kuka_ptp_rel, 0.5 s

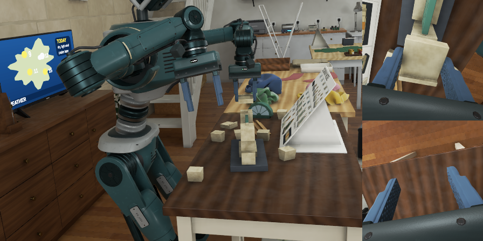R joints 102 89 -77 138 -87 108 -42, 303 -364 290, 19 -19 -96, -98 -1 -19, 66. L joints 94 41 -92 126 93 -89 1, 345 122 196, 0 0 -100, -99 -12 0, 51. Torso joints 415. Base. Camera 522 -1350 522, -27 93 -26, 96 26 -7

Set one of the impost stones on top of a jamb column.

R: PTP_REL {A1 0.06, A2 -0.06, A3 0.02, A4 0.01, A5 0.06, A6 0.06, A7 0.07}
L: PTP_REL {A1 -1.41, A2 0.24, A3 -0.97, A4 0.15, A5 -1.97, A6 0.93, A7 0.41}
L: GRIP(43.0)
